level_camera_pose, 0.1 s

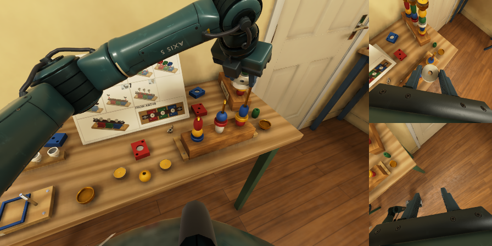R 542 201 284, 2 97 25, 100 0 -5, 51. L 150 229 399, 35 83 43, 78 -1 -62, 43. Base. Camera 501, 0 70 72, 100 0 0
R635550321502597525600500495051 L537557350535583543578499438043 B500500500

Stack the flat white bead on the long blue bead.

L543559353536583543578499437037
